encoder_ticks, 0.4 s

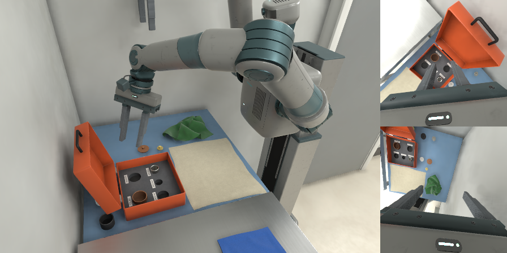R joints 166 -17 146 82 22 95 146, 503 -278 514, 0 0 -100, 9 -100 0, 128. L joints 134 21 -126 99 -68 70 -61, 648 135 259, 27 11 -96, 80 -58 16, 47. Torso joints 656. Base. Camera 673 789 749, -26 -78 -57, -95 31 2
3932,1851,3714,2978,2303,3125,3712,128,3575,2287,617,3169,1274,2840,1349,47,656,0,0,2048

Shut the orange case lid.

3931,1851,3714,2978,2303,3125,3712,128,3603,2221,609,3123,1259,2879,1564,47,656,0,0,2048
